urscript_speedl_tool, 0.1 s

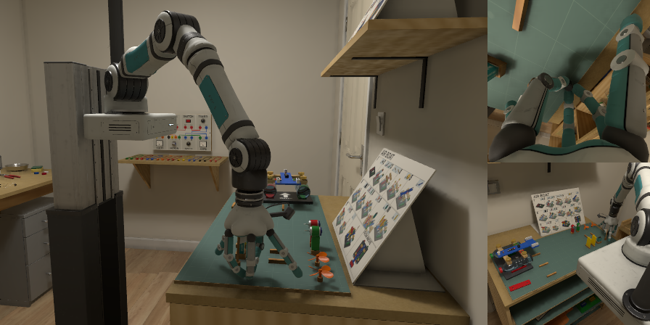R 15 349 726, 0 100 0, -52 0 -85, 11, tips 0 -12 146, 102 -33 138, 8 11 147, -8 12 146, -105 -34 136. Base. Camera 1245, 0 15 99, 100 -1 0

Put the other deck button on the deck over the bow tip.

speedl(in_tool([0.000, 0.001, -0.068, 0.00, 0.00, 0.00]), a=5)
rq_move(255)
set_thumb([0.000, 0.000, 0.000])
set_index([-0.012, 0.004, 0.009])
set_middle([0.000, 0.000, 0.000])
set_ring([0.000, 0.000, 0.000])
set_little([0.000, 0.000, 0.000])
set_base([0.000, 0.000, 0.00])
